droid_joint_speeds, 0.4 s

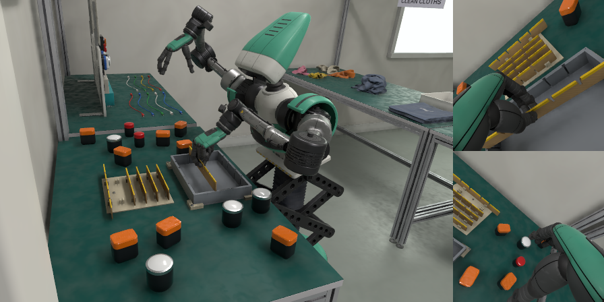R joints 154 61 -82 116 102 -102 57, 424 -197 337, 0 0 -100, 100 0 0, 96, tips 15 -12 123, 21 106 124, 4 106 125, -13 107 122, -28 104 102. L joints 111 51 -85 143 56 -90 86, 431 73 74, 7 -1 -100, -99 9 -8, 0, tips 15 -41 124, 24 -55 126, 7 -55 125, -10 -42 56, -22 -41 51. Torso joints 124. Camera 864 1050 590, -43 -81 -40, -89 45 5

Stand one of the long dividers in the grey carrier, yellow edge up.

[0.00, 0.00, 0.00, 0.00, 0.00, 0.00, 0.00, 0.00, 0.000, 0.000, 0.000, 0.000, 0.000, 0.000, 0.000, 0.000, 0.000, 0.000, 0.000, 0.000, 0.000, 0.000, 0.000, -0.03, 0.00, -0.03, 0.00, -0.06, 0.01, 0.01, 1.00, 0.000, 0.000, 0.000, 0.000, 0.000, 0.000, 0.000, 0.000, 0.000, 0.000, 0.000, 0.000, 0.000, 0.000, 0.000, 0.000]
